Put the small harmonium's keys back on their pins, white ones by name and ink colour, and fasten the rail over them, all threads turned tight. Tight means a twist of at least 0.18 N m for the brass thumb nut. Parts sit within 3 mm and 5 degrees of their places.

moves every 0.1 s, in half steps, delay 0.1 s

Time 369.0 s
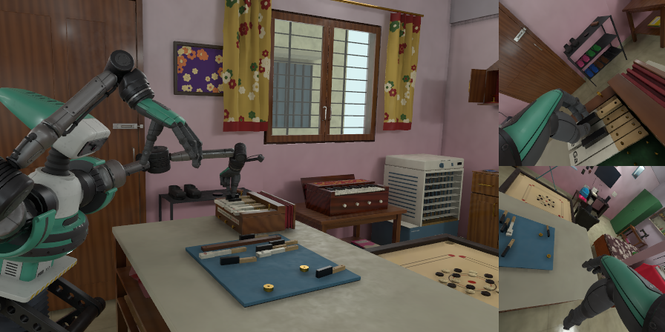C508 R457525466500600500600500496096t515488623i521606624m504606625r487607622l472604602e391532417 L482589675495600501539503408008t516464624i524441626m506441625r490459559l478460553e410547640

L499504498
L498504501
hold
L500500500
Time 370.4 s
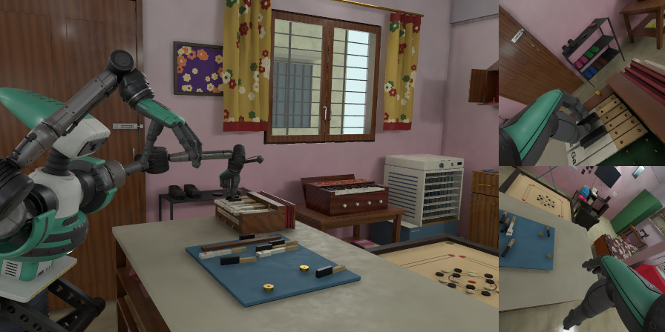C508 R457525466500600500600500496096t515488623i521606624m504606625r487607622l472604602e391532417 L482590675496600501537503407010t516466625i524440626m507441625r490459559l478460553e408547641

L500494500t500503500i500497500m500497500
L498480492t500503500m500497500r500500502l500500502
L498468477
L497468446500498500500
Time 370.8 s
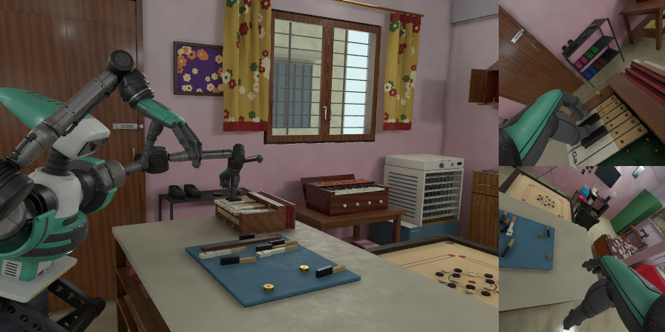C508 R457525466500600500600500496096t515488623i521606624m504606625r487607622l472604602e391532417 L482588675496600501536503407016t516469625i524437626m507437625r490459559l478460554e408547641

L496480416t499500500r500500502l500500502
L495492390500498500500e500478491
L495504376499496498500r500500502l500500502e503460483
L492510371r500500502l500500502e510458475
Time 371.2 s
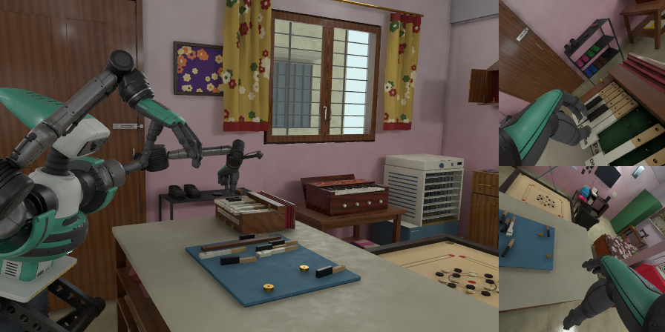C508 R457525466500600500600500496096t515488623i521606624m504606625r487607622l472604602e391532417 L481584659497600502537503407018t515470625i524437626m507436625r490459562l478460556e408544640

L491514369497496499500e518460467
L492520371r500500502e524468462
L494520370497496499500e531476457
L494524370r500501502l501501501e535484453
